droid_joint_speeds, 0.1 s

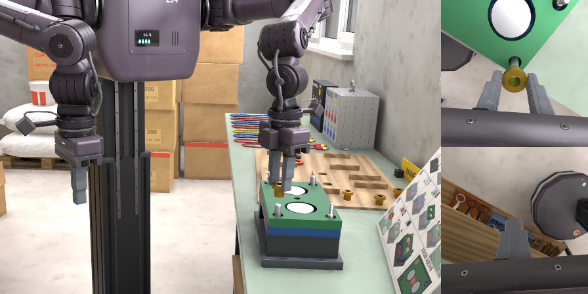R joints 104 71 -121 122 -72 -6 49, 370 -301 167, 0 0 -100, -100 0 0, 0. L joints 97 15 -112 79 -71 10 58, 531 60 179, 0 0 -100, 99 -12 0, 31. Torso joints 842. Base. Camera 1186 -591 491, -77 58 -26, 60 80 3

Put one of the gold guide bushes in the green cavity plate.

[0.00, -0.01, 0.00, 0.00, 0.00, 0.00, 0.00, 1.00, -0.11, -0.01, -0.04, -0.04, 0.09, -0.08, -0.02, 0.80, 0.000, 0.000, 0.000, 0.00]
